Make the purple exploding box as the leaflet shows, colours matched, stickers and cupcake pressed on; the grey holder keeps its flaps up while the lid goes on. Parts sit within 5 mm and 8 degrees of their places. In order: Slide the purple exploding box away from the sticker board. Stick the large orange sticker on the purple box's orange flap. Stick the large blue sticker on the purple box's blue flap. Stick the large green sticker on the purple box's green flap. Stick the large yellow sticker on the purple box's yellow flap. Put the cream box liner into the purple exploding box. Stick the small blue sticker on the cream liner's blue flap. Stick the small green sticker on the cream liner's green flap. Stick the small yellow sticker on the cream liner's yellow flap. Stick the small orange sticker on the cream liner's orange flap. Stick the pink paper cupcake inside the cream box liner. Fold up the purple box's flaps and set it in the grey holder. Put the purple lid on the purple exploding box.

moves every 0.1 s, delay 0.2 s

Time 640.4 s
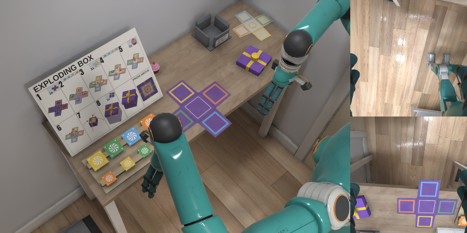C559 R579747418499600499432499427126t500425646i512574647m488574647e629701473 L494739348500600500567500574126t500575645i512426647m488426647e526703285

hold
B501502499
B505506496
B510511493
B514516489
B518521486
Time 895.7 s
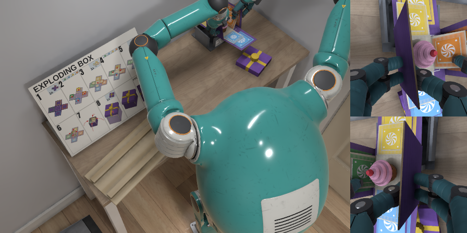C559 R558774536460591491567536565003t500493645i512514645m488513645e637709489 L541776520516591539576464554000t500504644i512486645m488488646e473731451

R488515513488500491500m500479490 L491514513489501491500
R489515512492500494500 L491513512493500494500
R490512510 L492510510497500497500
R491509509500501500500 L493507510
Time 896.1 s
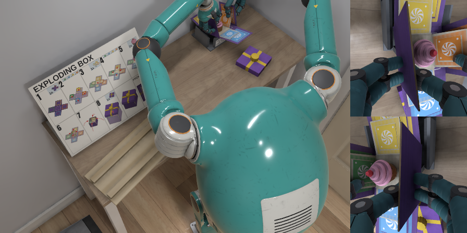C559 R553778542473593474573537558003t500493645i512513645m488513645e614715496 L536780525530593521571463560000t500504644i512486645m488488646e476735452

R491508508503501502500 L494506509503500502500
R491507509506500504500m500480491 L493506508506500504500
R491507509507500505500 L493506508507500505500
R492506509507500506500 L493506508507499506500
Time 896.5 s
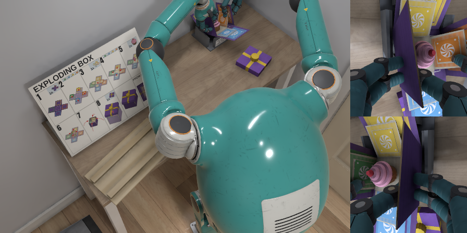C559 R551781545472593475573537558003t500493645i512513645m488513645e605720497 L534782529530593522571463560000t500505644i512487645m488488645e478737453

R493505507506500505500m500481492e510497499 L494504506506499505500
Re504497499 L496501504
L497500502i500514495m500519492
hold
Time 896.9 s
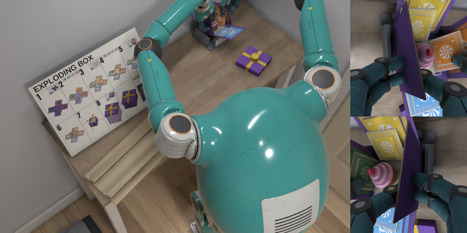C559 R548782547467593482570537561003t500492645i512513646m488512644e610719497 L532784531523593530574463557000t500505644i512487645m488489645e476737452

Rm500482493
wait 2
R496503504504501503500 L497501503504500502500
R495504505507501506500 L496503504506500505500
R496506504509500507500 L497504503508499506500
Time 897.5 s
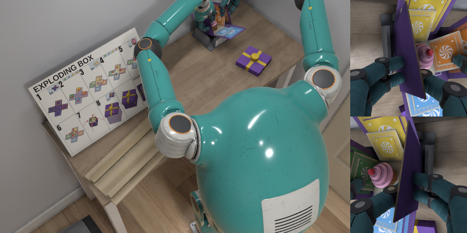C559 R548782548467593483570537561003t500492645i512513646m488512644e610719497 L531784531523593530574463557000t500505644i512487645m488489645e476737452

R498507503510500508500 L498505502510499507500
R500508500510500509500 L499507500511500508500
R501508499510500509500 L500507499510500507500
R501508499508500507500 L500507499508500506500
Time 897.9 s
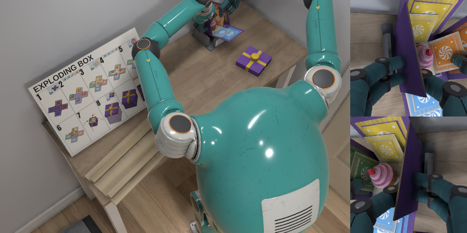C559 R547784549459591493567535565003t500492645i512513646m488512644e618717496 L531786532515591540577464553000t500505644i512487646m488489645e474737452

R501508499506500505500t500523486m500483493 L501508499506500505500t500477486m500518493
R500510499504500504500m500483494e510500498 L501509500505499503500
R500511499503500503500 L500510500503499502500
R500511499501500501500 L500511500501500501500
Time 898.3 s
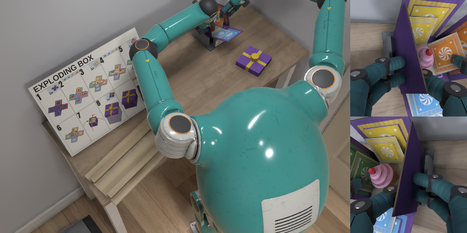C559 R548785548450586504563534570003t500492645i512513646m488512644e628717494 L531787531507586550580465548000t500505644i512488646m488489644e473736451

R500512499 L500512500t500476485m500516494
hold
hold
hold
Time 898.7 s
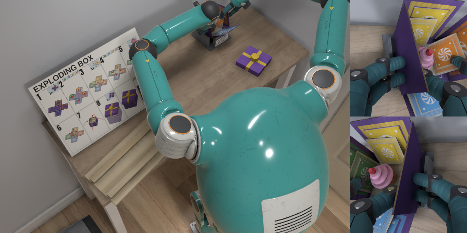C559 R548786548448585506563534570003t500492645i512513646m488512644e630717494 L531788531505585553581466548000t500506645i512488645m488489645e472737451

hold
Rm500483494
hold
Rt500524486
hold
hold
hold
hold
Rm500484494
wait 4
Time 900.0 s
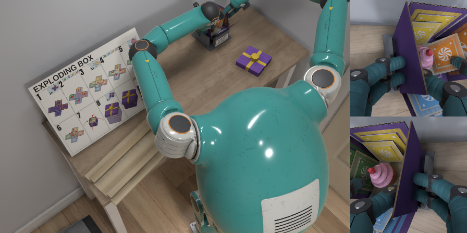C559 R548786548448585506563534570004t500492645i512513646m488512644e630717494 L531789531505585553581466548000t500505644i512488645m488489645e472737451

Rt500524485
hold
hold
hold
hold
Lt500476484i500513494m500515494
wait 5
R502502500502500501500 L501501499502500502500
R502498499505501503500m500484495 L501497498504500504500
R503496498506501505500 L502496497506500505500
R504495497507500506500 L502495496507500505500
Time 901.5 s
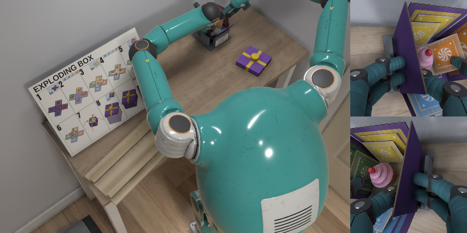C559 R548786548447584508563533571004t500492645i512513646m488512644e630717493 L531789531503584554582467547000t500505644i512488645m488489645e473737451

Rm500484494
R502498499502500502500
Rt500524485i500483493m500483493 Lm500514495
hold
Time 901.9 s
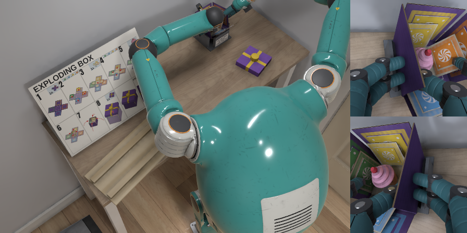C559 R548785547442580514561531573003t500493645i512513646m488512646e636716491 L531788531498581559584468545000t500505644i512488645m488489645e473736451

R502499499
Rt500522487i500485493m500485494
R501499500t500516492i500490496m500490497
R500500500500500499500t500512494i500493497m500493498
R500500500497500497500t500510496i500496498m500495499
R500500500494500494500t500508497i500497499m500497500 L502496498501501500500
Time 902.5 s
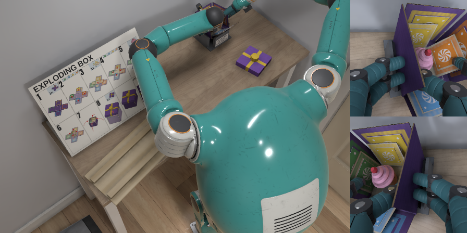C559 R548785547442580514561531573003t500492645i512513646m488512646e636716491 L531788531498581559584468545000t500505644i512488645m488489645e473736451

R500500500491500493500t500507497i500498499m500498499
R500500500489500492500t500506497i500499499m500498499
R500501500489500491500t500505498i500499500m500498499 L502496498501500500500
R500501499489500490500i500500501
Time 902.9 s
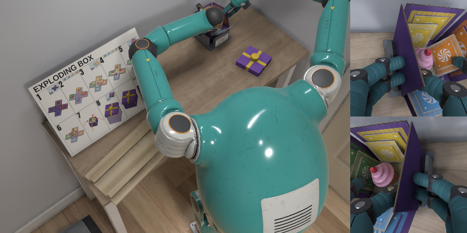C559 R548785547449586505564534569005t500491646i512514646m488514647e631716493 L531788531499580559584469544000t500505644i512488645m488489645e473736451

R500501499489500491500t500504498
R500501499490500492500
R500501499494500495500i500499499
Ri500499499
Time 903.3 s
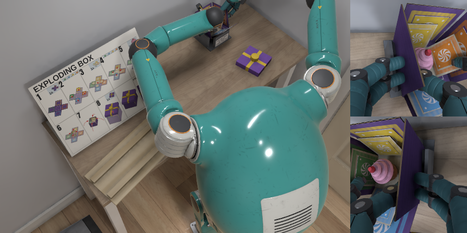C559 R548785547461592490568536564006t500491645i512515647m488515647e619717496 L531788531498580560584469545000t500505644i512488645m488489645e473736451

Rt500503499 Lt500476484m500513496
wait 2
Rt500508497i500496499m500493498
Rt500515493i500490497m500488496
Rt500521488i500485494m500483493
Rm500483493
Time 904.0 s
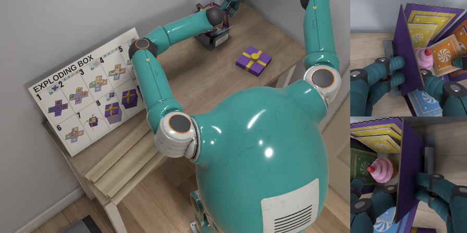C559 R548785547464592487570536562005t500492645i512515646m488515647e615718497 L531788531498580560584469545000t500505644i512488645m488489645e473736451

Rm500483493
Rt500519489
hold
L501497498t500480487i500510495m500509497
L500499499t500485491i500506497m500505499
L499499499499500499500t500488494i500503499m500502501
L499499500495500496500t500491495i500502499m500501501
L500499500492500493500t500493497i500501500m500500501
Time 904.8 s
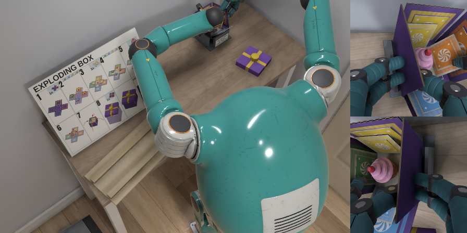C559 R548785547464592487570536562003t500493645i512513646m488514646e615718497 L531788531499580560584468544000t500505644i512487645m488489645e472736451

L500498500491500492500t500495497i500499500
L500498500490501491500t500499499i500497501m500501500
L501498500489501490500
L501498500489500490500m500501499
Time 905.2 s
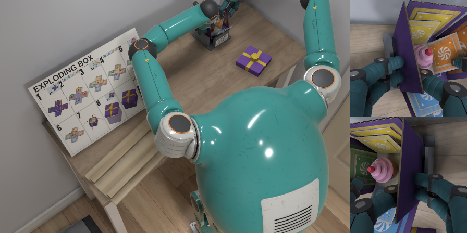C559 R548785547464592487570536562003t500493645i512514646m488514646e615719497 L531788531507587549580465548003t500506645i512486646m488486647e472736451

Rt500519490 L501498500490500491500t500497499i500501500m500502499
Rm500482492 L501499500493501493500
L501499500t500498499
L501499500499500499500m500503499
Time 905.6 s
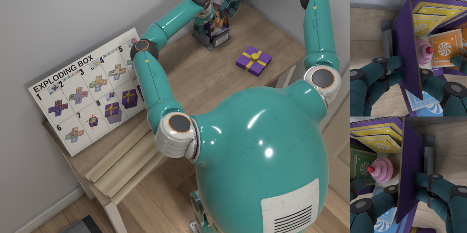C559 R548785547464592487570536562003t500493645i512514646m488514646e615718497 L531787531520591536576462554004t500506645i512484646m488485647e474738451

hold
hold
Rt500518490
hold
Rt500522487i500484493m500479490 Lt500493497i500505498m500508497
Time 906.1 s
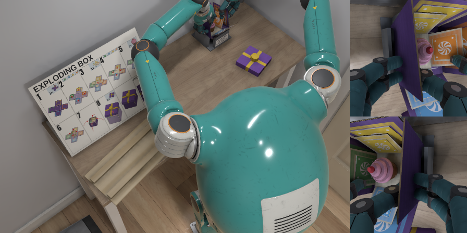C559 R548785547464592487570536562003t500494645i512514646m488514646e615719497 L531787531522591534575462554004t500506644i512484646m488485647e474738452

Ri500483493 Lt500485492i500512495m500515494
R500499498t500523486m500478490 L501498500t500477486i500518492m500521490
R499498498 L501497500m500521490
R499496498 L501495500
R499496498 L501495500
R500497498502500502500 L501495499502500501500
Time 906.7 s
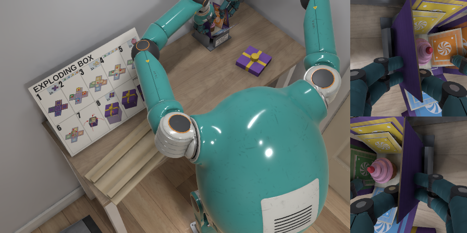C559 R548785547464592487570536562003t500494645i512514646m488514646e615718496 L531787531522592534575462554000t500503644i512486645m488487646e475738452

R500498497504500504500e514491497 L501497499505500503500
R500499497505500505500 L502498499506500504500
R500500496506499505500t500522487 L502500498506500504500
R500502497505499504500 L502501499505500503500
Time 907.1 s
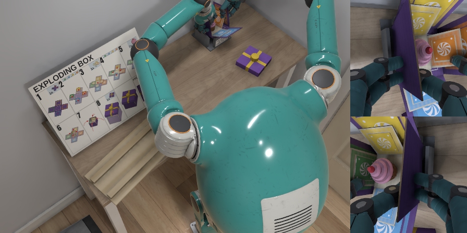C559 R548783547461592491569535564003t500494644i512514646m488514646e618716496 L532785531519591537577463552000t500503644i512486645m488487646e474737452

hold
hold
hold
hold
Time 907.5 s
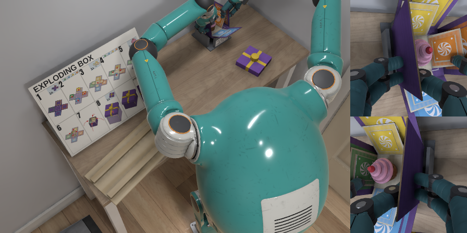C559 R549783546458590496567534566003t500494645i512514646m488513646e623715495 L532785530515590541578463551000t500503644i512486645m488487646e473736451

R499503500501500501500m500478490 L500502501502499501500
R499504500502500502500 L499502501503499502500
R499505500503500503500 L499503501504500502500
R499505500504500504500 L500504501505500503500
R499506499505500505500m500479490 L500505501505500504500
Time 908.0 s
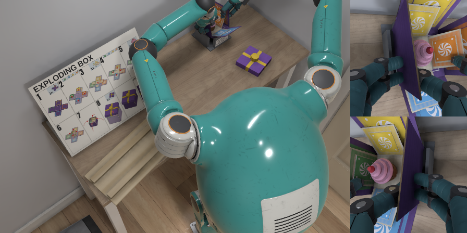C559 R549783546456590498566534567003t500494645i512514646m488513646e624715494 L532786530513589544578464550000t500503644i512486645m488487646e473736451

R500507498505500505500 L500505501506500504500
R500507498504500504500i500482492 L500505500506500504500
R500506498504500504500 L501505500505500503500
R501507497504500504500 L501505499504500503500
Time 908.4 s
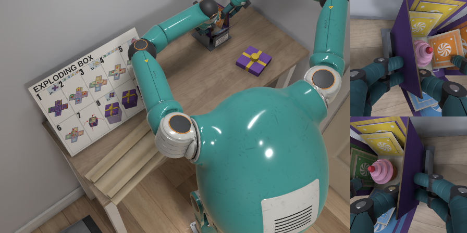C559 R549785546451587504564533569003t500494645i512514646m488513646e629715493 L532787530508586550581464547000t500504644i512486645m488488645e472737451

R501508497503500503500 L501507499504500503500
R501510496503500503500 L502508499504500503500
R501511496503500503500 L502509499503500502500
R501512496 L502510499502500501500m500518493
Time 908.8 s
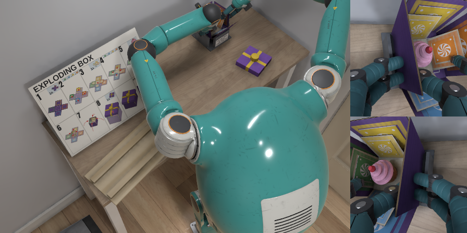C559 R549785546447584510563532571003t500494645i512514646m488513645e633715492 L532788530504583556582465545000t500504644i512486645m488488645e472737451

R501513496500499500500 L502511499501500501500
R501511497499499500500
Ri500483493 L499503501500500500500
hold
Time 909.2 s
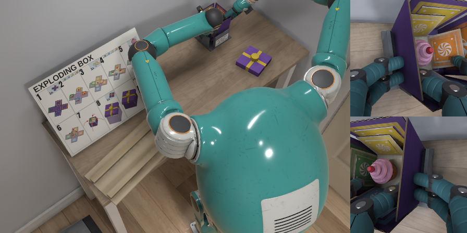C559 R550787545445583512562531572003t500494645i512513646m488513645e635716492 L533790529503582557583466544000t500504644i512487645m488488645e472738451

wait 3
R500502500t500515492i500489496m500486495 L499502500t500486492i500510497m500513496
R500500500500500500500t500504498i500497499m500497499 L499501500500500500500t500496498i500503499m500503499
R500499500t500499500i500501500m500501500 Lt500501500i500499500m500499500
R500499500t500498500i500502500m500502500 L500500500t500502500i500498500m500498500
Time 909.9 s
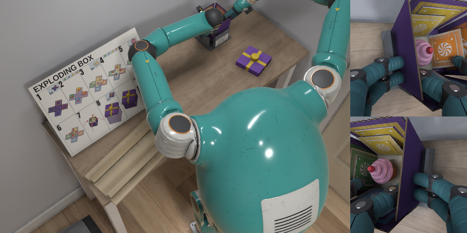C559 R550787545445583511562532572003t500493645i512513646m488513646e635716492 L533790529503582557583466545000t500504644i512487645m488488646e472738451

Rt500497500i500503500m500503500 Lt500503499i500496500m500496500
R499498501500500499500 L499499500500500499500t500502499
R499496503495500497500 L497496502496501496500
R498494504489499496500t500495500 L496493504493501492500t500501500i500501500m500501500
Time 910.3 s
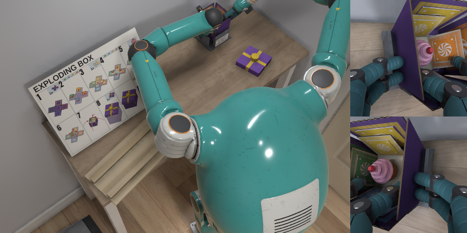C559 R550787545445583511562532572008t500490645i512516646m488516646e636716491 L533790529503582557583466545005t500507644i512485645m488485646e472738451

R496492504487498495500t500494500i500498500m500498500 L495490506492501491500i500504500m500503500
R495491504489499494500 L495490507492501492500t500506501m500502500
R495488505493500494500m500499501 L496488507492500495500t500507501i500501501
R495487505497501493500 L497487506493499499500t500506501m500499501
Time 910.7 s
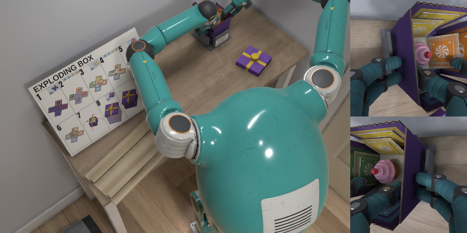C559 R549784546450586499563537568014t500486645i512517646m488517646e629717494 L531787530512586550580462547007t500509644i512484645m488484646e470737450

R495487504499501493500i500499500m500499500e480489501 L497486505493499501500
R495487504500501494500 L497487505494499501500
R496492503500501496500 L498492503496499500500
L499499501
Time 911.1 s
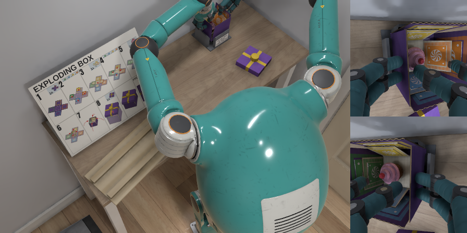C559 R547779548459591494567535565016t500483645i512516646m488517647e619715495 L529781533515591540578465552014t500515645i512484646m488484647e475733452

Rm500498499
Ri500498500
Rt500495500i500503500m500503499 L500500500501500500500
R500500502499500498500t500486501i500514501m500514500 L499500500503501498500
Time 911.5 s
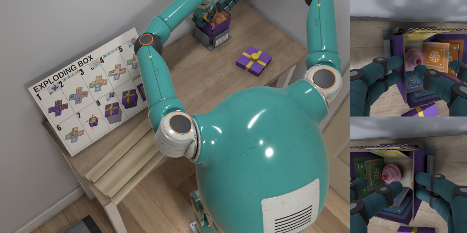C559 R546777549462592494569533565016t500483645i512516646m488516647e616713495 L529779534514592536577467554014t500516645i512484646m488484647e477732452

R500500504499500497500t500485501i500519500m500519500 L498499499504502495500
R499503503500500497500t500489500i500514500m500513500 L498498498505502493500
R500505501500501497500i500506499m500505500 L498499498506502492500
R501506501501501498500i500500499 L498499499506502493500
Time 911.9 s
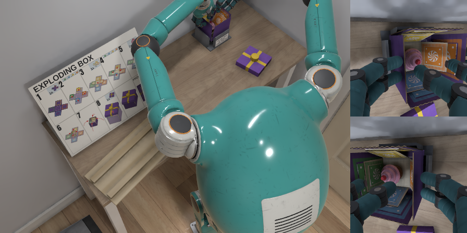C559 R546777550464593493570532564038t500472646i512527647m488527646e614714496 L529779534518590539577462552014t500516645i512484646m488484647e474733451

R501507501502500498500i500499500 L498499499505502493500
R501509500 L500499499t500501500
R501510500501500499500
R501510501 Li500499500
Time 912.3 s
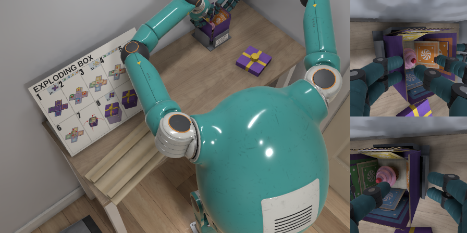C559 R547780550467594495571528564048t500467645i512532646m488532646e613714496 L528778533529584547573450546014t500516645i512485646m488484647e466737448

R501510501 L500500500
R501511501
R501512501
R501512502
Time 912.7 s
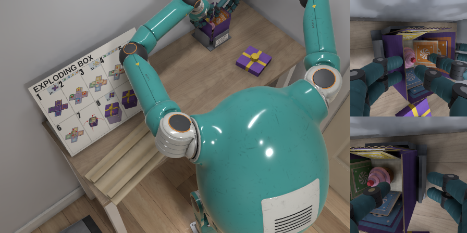C559 R547784551468595496571527565048t500467645i512532647m488532646e613716496 L528778533530583547573449545015t500516645i512484646m488484647e465737448

R501511501
R501509500
R501507500
R501505501
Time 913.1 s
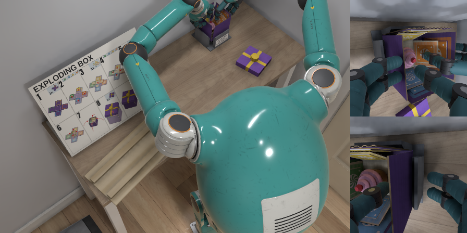C559 R548789551468595496571527565048t500467645i512532647m488532646e613719497 L528778533530583547573449545016t500516645i512484646m488484647e465737448

R502502502
R503500503
R503499503
R502500502
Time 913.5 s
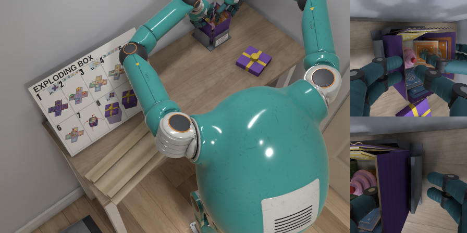C559 R548791552468595496571527565048t500467645i512532647m488532646e613720497 L528778533530583547573449545016t500516645i512484646m488484647e465737448

R501500500
hold
hold
R500502500
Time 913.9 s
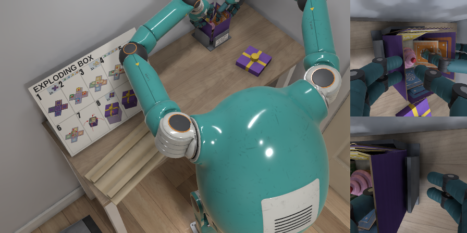C559 R549791552468595496571527565048t500467645i512532647m488532646e613721497 L528778533530583547573449545016t500516645i512484646m488484647e465737448

R500503500
Re498497500
R501500501
R502499502
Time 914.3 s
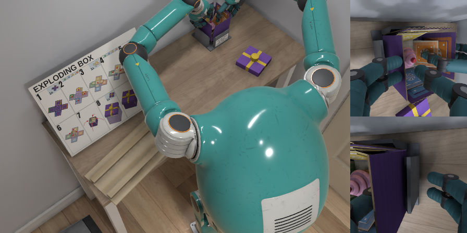C559 R549792552468595496571527565048t500467645i512532647m488532646e613721497 L528778533530583547573449545016t500516645i512484646m488484647e465737448

R503498502 L500498501501500500500
L500501500
R501500501
hold
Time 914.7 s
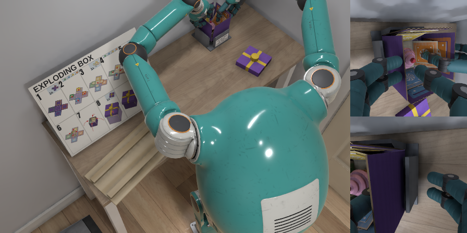C559 R550791553468595496571527565050t500465646i512532647m488532646e612720497 L528778533530583547573448545016t500516645i512484646m488484647e465737448

Rt500503500
R500500500500500499500
R498499498500501498500t500504500
R497498496500501497500
R499498492500500496500t500503499
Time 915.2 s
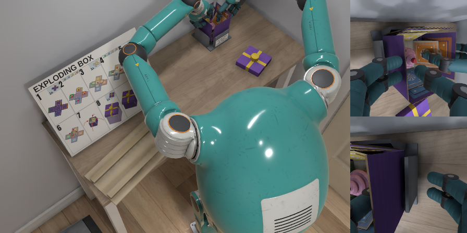C559 R550791553468595496572527565050t500465646i512532647m488532646e612720497 L528778533530583547573448545016t500516645i512484646m488484647e465738448

R501498490499500494500t500501499
R503502489499501494500t500499500
R502505490499501494500t500498500
R500507493500500494500
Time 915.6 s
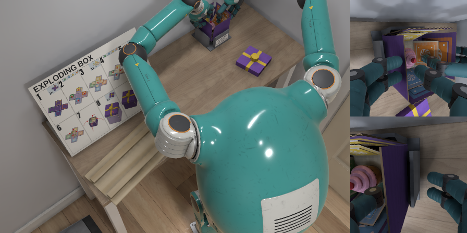C559 R550791550475597496574522564046t500469645i512532647m488532646e611717496 L528778533530583547573448545016t500516645i512484646m488484647e465738448

R498508495501500495500
R499508497501500497500
R500506499
R501503500
